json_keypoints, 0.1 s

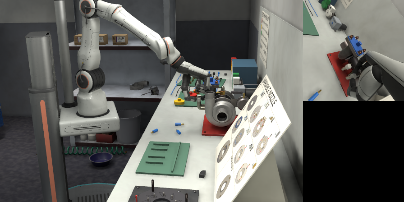R 531 -309 944, 7 -26 -96, 100 6 5, 9, tips 25 45 154, 25 87 156, 10 63 91, -14 60 80, -31 58 73. Base. Camera 28 -1835 1450, 17 94 -30, 98 -19 -3
{"arm": {"points": [522.6, -278.1, 1059.4, 516.4, -309.7, 942.9, 544.9, -308.1, 944.5], "thumb": [24.6, 45.3, 153.8], "index": [25.0, 87.0, 156.1], "middle": [9.5, 63.4, 90.8], "ring": [-14.4, 59.8, 80.1], "little": [-31.5, 58.5, 72.7]}, "base": [0.0, 0.0, 0.000]}

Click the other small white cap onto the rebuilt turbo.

{"arm": {"points": [522.3, -276.6, 1066.5, 516.2, -308.1, 950.0, 544.5, -306.6, 951.6], "thumb": [24.7, 45.4, 153.8], "index": [24.8, 87.0, 156.0], "middle": [8.5, 62.9, 99.6], "ring": [-13.3, 57.8, 87.3], "little": [-30.8, 56.5, 79.4]}}
